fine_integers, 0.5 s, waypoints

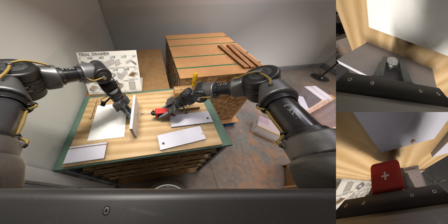R 555 44 943, -9 77 -64, -99 -12 0, 42. L 536 233 959, -24 -35 -91, 95 9 -29, 30. Base. Head 0 52. Camera 126 0 1512, 61 0 -79, 0 -100 0
55537,4417,94276,-18125,16070,8578,4180,53568,23275,95875,19807,22845,-6704,3013,0,0,0,4,9086

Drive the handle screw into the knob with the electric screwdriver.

55534,4688,94374,-18029,16132,8548,3183,53568,22990,95921,19807,22753,-6769,0,3,0,-6,1,9086
